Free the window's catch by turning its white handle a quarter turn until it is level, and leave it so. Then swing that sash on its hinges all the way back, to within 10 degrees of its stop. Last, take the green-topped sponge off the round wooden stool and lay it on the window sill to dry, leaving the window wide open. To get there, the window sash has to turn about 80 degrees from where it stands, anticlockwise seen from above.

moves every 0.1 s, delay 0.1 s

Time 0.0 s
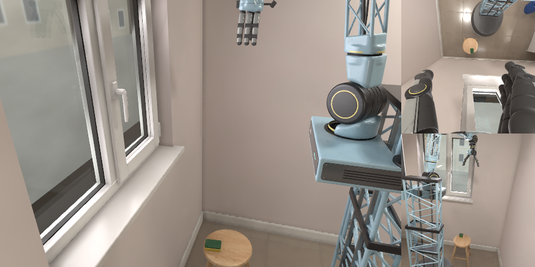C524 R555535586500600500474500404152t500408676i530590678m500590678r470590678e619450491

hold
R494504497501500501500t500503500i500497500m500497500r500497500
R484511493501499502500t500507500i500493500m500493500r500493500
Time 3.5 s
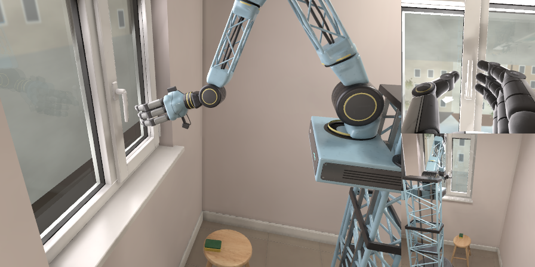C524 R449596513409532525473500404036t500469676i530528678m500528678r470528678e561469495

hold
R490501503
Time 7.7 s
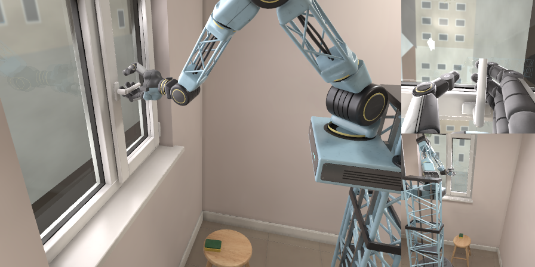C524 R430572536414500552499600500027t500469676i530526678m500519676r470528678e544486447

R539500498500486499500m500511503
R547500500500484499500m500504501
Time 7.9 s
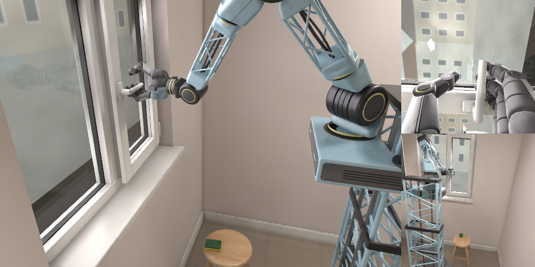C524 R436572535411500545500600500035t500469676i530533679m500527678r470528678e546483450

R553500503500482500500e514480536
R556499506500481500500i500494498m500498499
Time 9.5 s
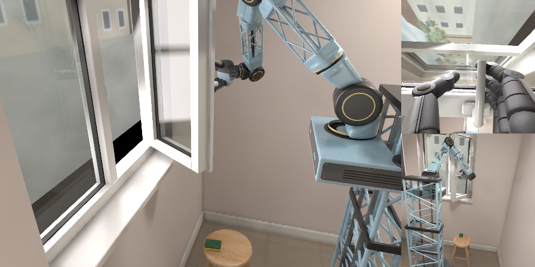C524 R502572561411500454500600499036t500469676i530524677m500528678r470528678e548485515

R519500525501489500500i500497499e529499542
R518499526501489500500i500499500e530501541
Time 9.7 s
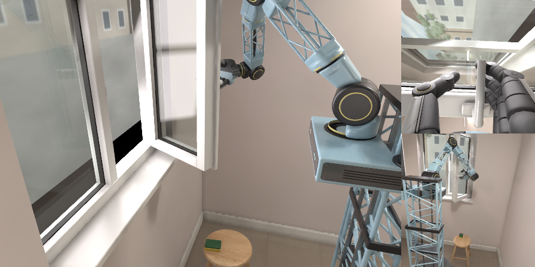C524 R506572565415500448500600499036t500469676i530524677m500528678r470528678e554485524

R518499527501489500500i500499500e529503540
R516499526501490500500i500500499e528504536
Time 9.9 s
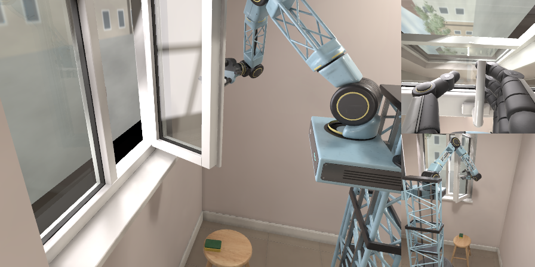C524 R509572570419499441500600499036t500469676i530524677m500528678r470528678e559486533

R513500523501491500500i500500499e524505531
R509500517501494500500e519504522
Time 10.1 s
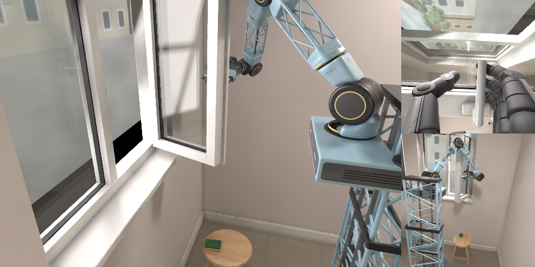C524 R512572575423499436500600499036t500469676i530525677m500528678r470528678e565486540

R506499510501496500500i500501501e512502513
Ri500501501e506501505
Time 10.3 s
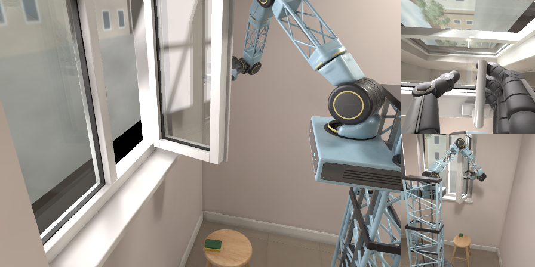C524 R514572578426500433500600500036t500469676i530525677m500528678r470528678e569488545

R500500500i500502501
Ri500502501
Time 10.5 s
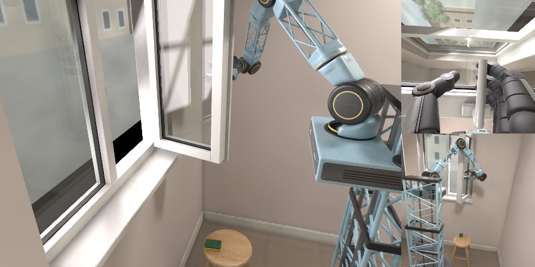C524 R514571579427500432500600500036t500469676i530526678m500528678r470528678e570488547

R500500500
R500503500i500502500
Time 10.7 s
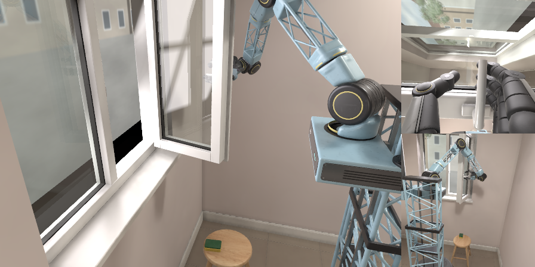C524 R514572579427500432500600500036t500469676i530527678m500528678r470528678e570488547

R500509500i500501500e507502508
R501514503t500498500i500503500m500502500r500502500e514503515
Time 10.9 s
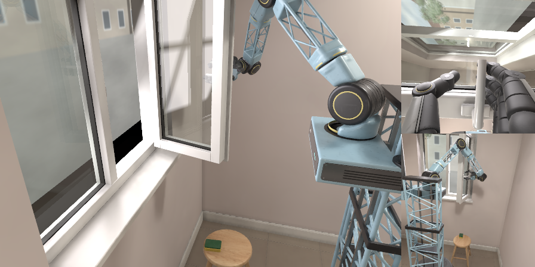C524 R514572579427500432500600500036t500469676i530528678m500528678r470528678e570488547

R507512511t500495500i500506500m500506500r500506500e519504519
R512507519t500491500i500509500m500509500r500509500e522505522
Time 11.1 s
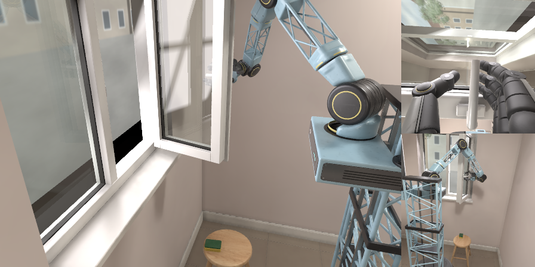C524 R515575579427500432500600500038t500468676i530529678m500529678r470529678e573489550

R516503527500500499500t500489500i500511500m500511500r500511500e529506525
R518506531500503500500t500488500i500512500m500511500r500511500e536507528
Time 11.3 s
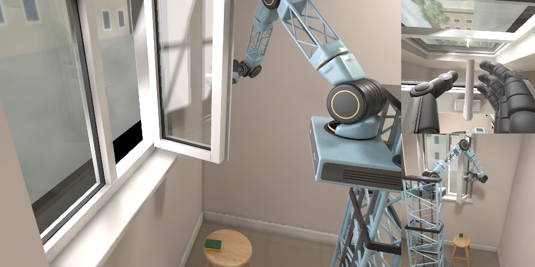C524 R517577584427500432499600500049t500463676i530535678m500535678r470535678e577490554

R517516528500510503500t500488500i500512500m500512500r500512500e540508528
R514525521500517507500t500488500i500512500m500512500r500512500e541509527
